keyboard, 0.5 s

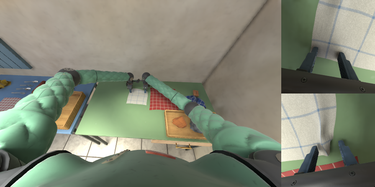R 56 841 692, 0 100 -1, 11 1 99, 47. L -112 855 706, 0 100 0, -11 0 -99, 46. Base. Head 0 52. Camera 1668, 0 79 61, 100 0 0

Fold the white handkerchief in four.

R> a1 r7 L> a1 r11
